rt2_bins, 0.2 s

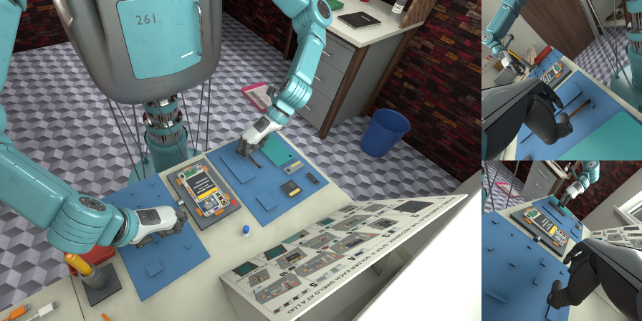R 489 -215 56, 0 0 -100, 9 100 0, 25, tips 16 19 106, 17 74 107, 7 44 74. L 383 119 32, 0 0 -100, 0 100 0, 5, tips 18 -33 107, 18 -61 108, 6 -44 74. Base. Camera 761 -257 641, -47 42 -77, 58 81 9

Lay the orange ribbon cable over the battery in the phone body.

0 128 128 128 128 128 128 189 128 128 128 128 128 128 128 128 128 128 128 123 118 128 126 244 128 128 128 128 128 128 128 128 128 128 128 128
